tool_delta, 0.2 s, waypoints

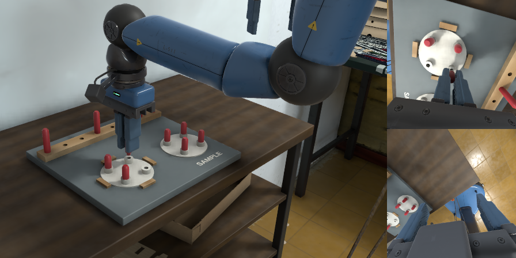R 190 254 1020, 0 100 0, 94 0 34, 94. L -103 429 775, 0 100 0, -77 0 64, 11. Base. Camera 493, 2 45 89, 100 -5 0

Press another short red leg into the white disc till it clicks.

R500500500 L500500515500500500489 B500500500
